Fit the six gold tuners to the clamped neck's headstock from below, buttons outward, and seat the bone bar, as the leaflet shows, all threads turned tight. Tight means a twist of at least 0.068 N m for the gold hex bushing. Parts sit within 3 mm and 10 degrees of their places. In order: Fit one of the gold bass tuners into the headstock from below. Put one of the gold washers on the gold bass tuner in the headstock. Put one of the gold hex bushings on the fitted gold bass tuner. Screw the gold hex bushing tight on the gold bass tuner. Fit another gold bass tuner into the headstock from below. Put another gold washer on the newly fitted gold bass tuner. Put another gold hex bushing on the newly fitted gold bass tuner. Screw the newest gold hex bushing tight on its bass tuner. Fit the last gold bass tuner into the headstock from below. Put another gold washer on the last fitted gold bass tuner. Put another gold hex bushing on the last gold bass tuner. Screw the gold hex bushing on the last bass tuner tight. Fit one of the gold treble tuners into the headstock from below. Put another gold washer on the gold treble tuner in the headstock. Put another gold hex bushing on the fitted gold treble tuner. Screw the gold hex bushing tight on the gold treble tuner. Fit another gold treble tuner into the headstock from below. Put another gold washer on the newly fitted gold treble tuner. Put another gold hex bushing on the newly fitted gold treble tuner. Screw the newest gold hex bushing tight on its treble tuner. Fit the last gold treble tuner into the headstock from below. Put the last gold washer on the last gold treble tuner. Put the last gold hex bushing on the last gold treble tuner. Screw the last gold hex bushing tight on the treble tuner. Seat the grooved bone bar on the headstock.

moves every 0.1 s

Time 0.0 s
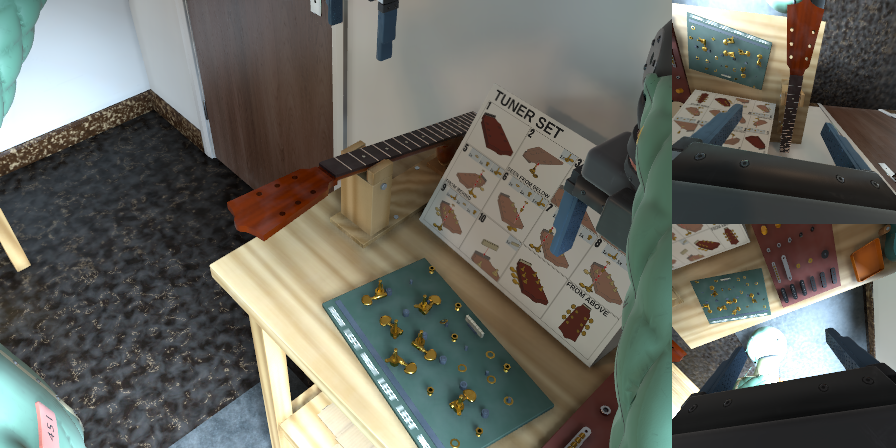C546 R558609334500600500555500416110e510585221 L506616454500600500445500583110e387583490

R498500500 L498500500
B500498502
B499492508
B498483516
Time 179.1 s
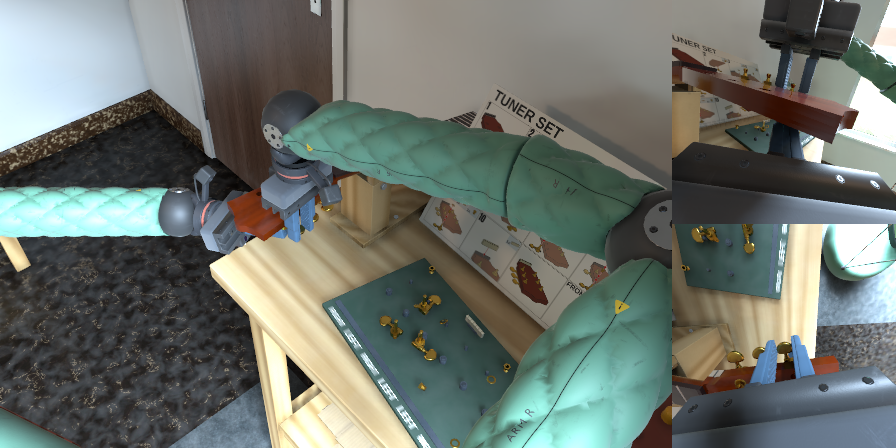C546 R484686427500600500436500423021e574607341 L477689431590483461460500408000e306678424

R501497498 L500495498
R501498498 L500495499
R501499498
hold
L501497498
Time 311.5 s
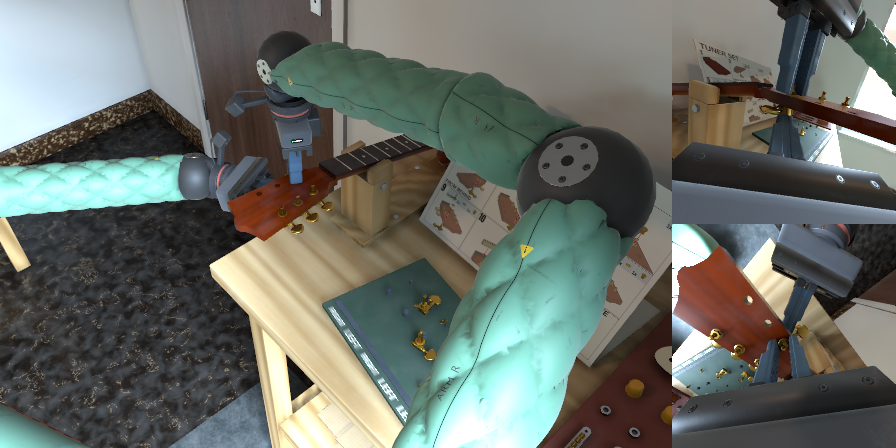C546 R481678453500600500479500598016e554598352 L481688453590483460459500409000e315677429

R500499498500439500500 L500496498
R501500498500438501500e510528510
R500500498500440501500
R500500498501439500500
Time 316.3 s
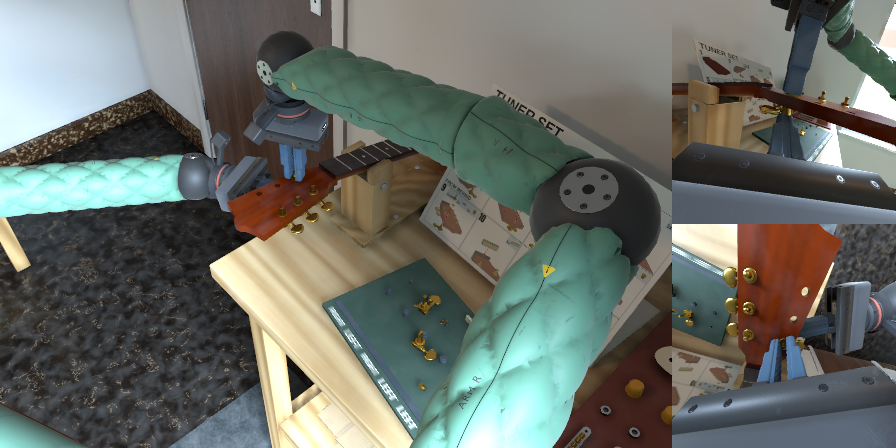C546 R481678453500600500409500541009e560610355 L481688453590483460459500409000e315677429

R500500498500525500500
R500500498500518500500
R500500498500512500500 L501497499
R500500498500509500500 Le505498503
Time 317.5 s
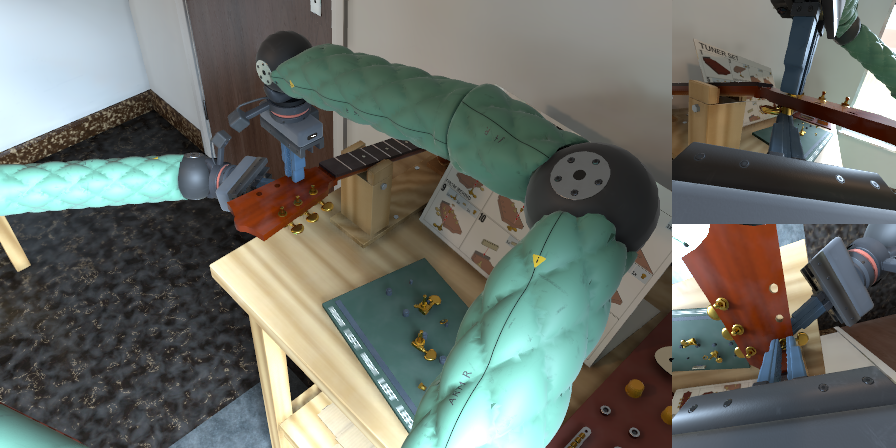C546 R481678453500600500439500579009e557604353 L481688453590483460459500409000e315676429

R500500498500508500500
R500500498500509500500
R500500498500509500500 L500497498
R500500498500509501500
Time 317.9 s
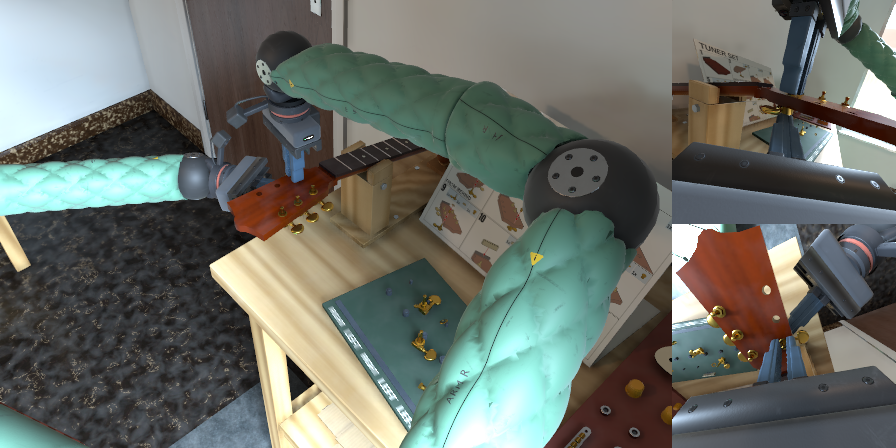C546 R481678453500600500449500586009e556603353 L481688453590483460459500409000e315676429

R500500498500509501500
R500500498500509500500
R500500498500499500500
hold
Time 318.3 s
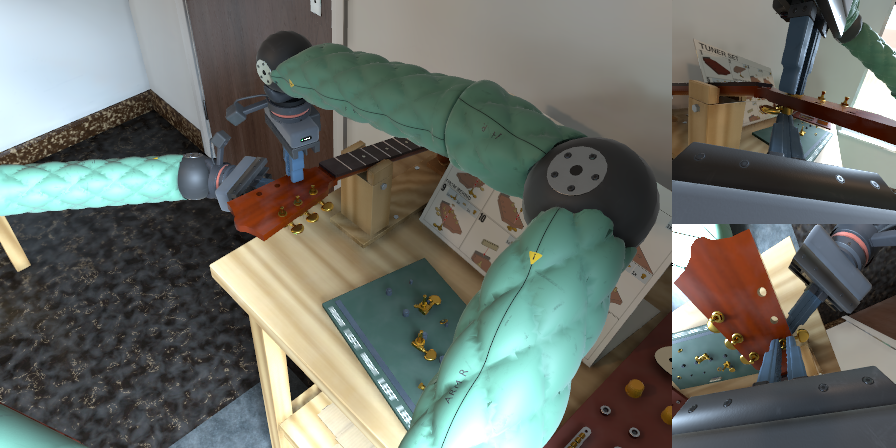C546 R481678453500600500453500588009e556602353 L481688453590483460459500409000e315676429

hold
hold
hold
R500500498500512500500
R500500498500526500500
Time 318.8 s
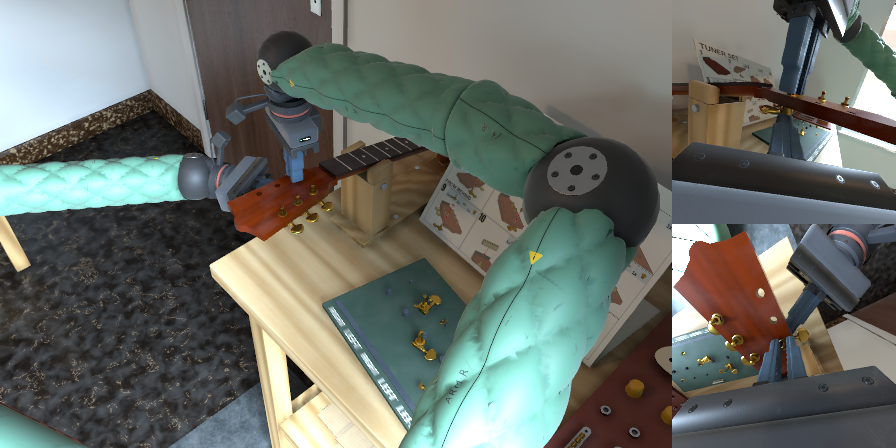C546 R481678453500600500462500593009e556602353 L481688453590483460459500409000e315676429

R500500498500532500500
R501500498500531500500
R501500498500521500500
hold
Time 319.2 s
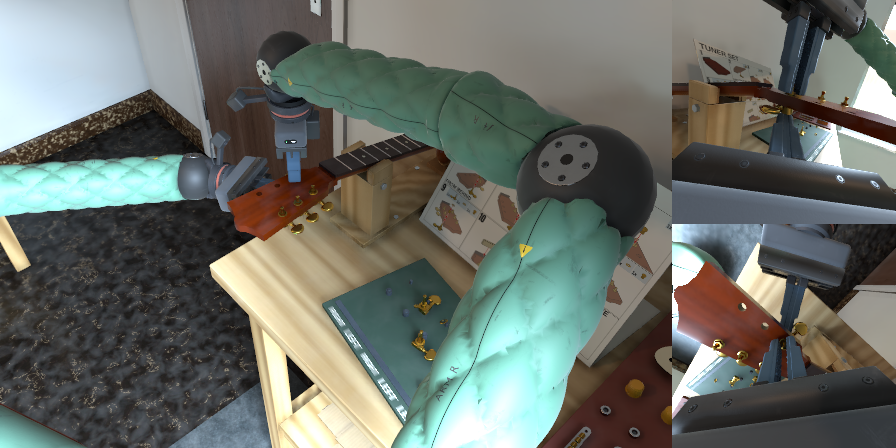C546 R480678453500600500497500600009e554598352 L480688453590483460459500409000e315676429

hold
L501496498
R501500498500504500500
R501500498500522500500
R501500498500538500500
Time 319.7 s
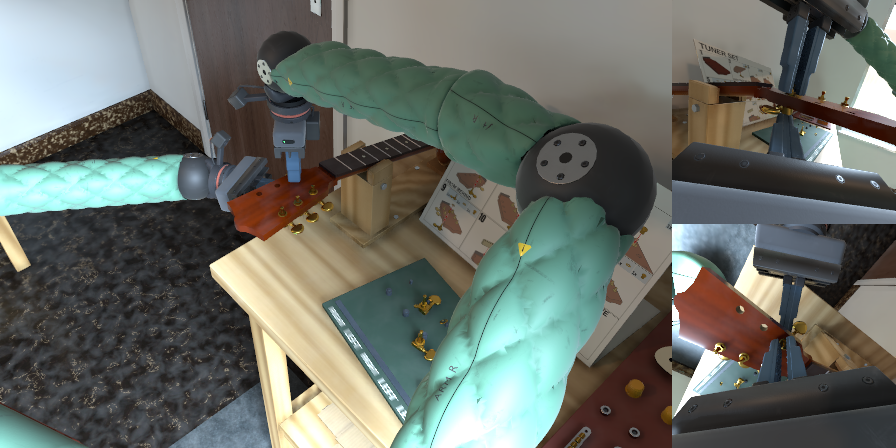C546 R480678453499600500509500600009e553596351 L481687453590483460459500409000e315676429

R501500498500530500500
R501500498500514499500
hold
L501497499
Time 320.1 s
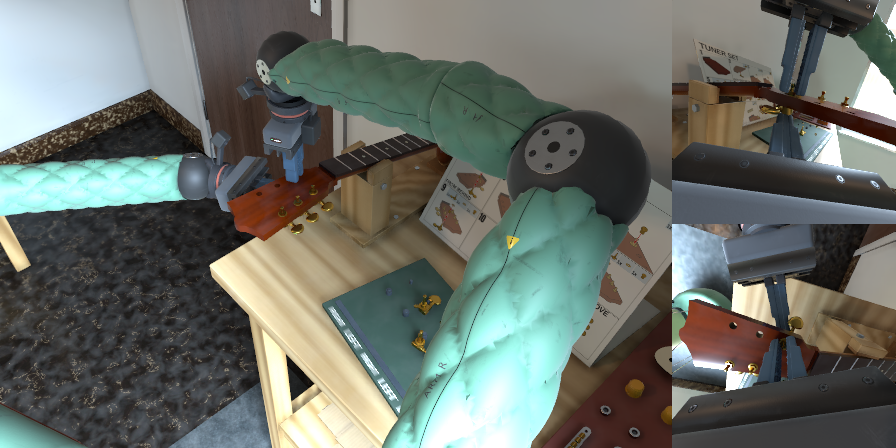C546 R481678453500600500535500594009e550593351 L481687453590483460459500409000e315676429

R501500498500500500522
hold
L501497498
hold
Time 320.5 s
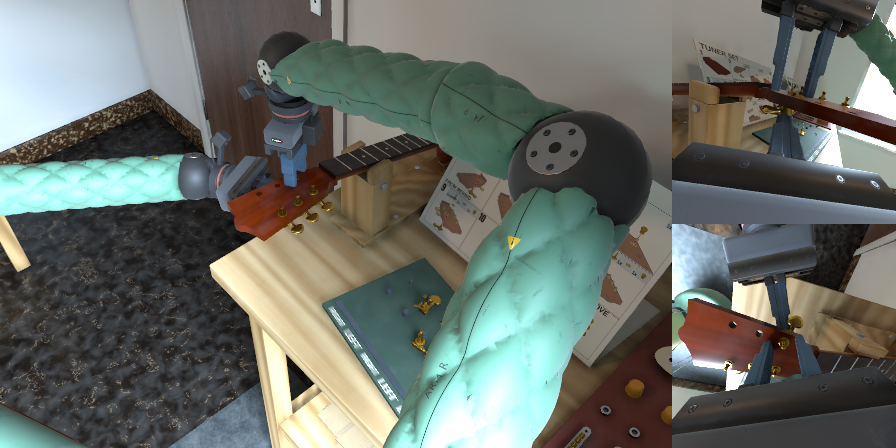C546 R481678453500600500536500593031e551593351 L481688453590483460459500409000e315676429

R499499499
R500496499 L500499498
R502491497500499500500 L500502498
R512486487500493500500e509497492 L500507498
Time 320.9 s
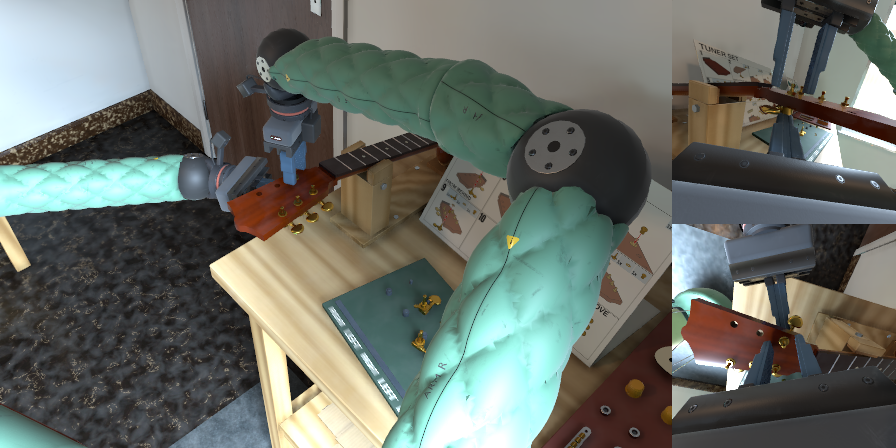C546 R481676452500600500535500594031e551592350 L481688453590483460459500409000e315677429

R524486476500486500500 L499513497
R540494467500479500500 L496516494
R551506463500475500500 L492516492
R556518464500473500500 L488514489
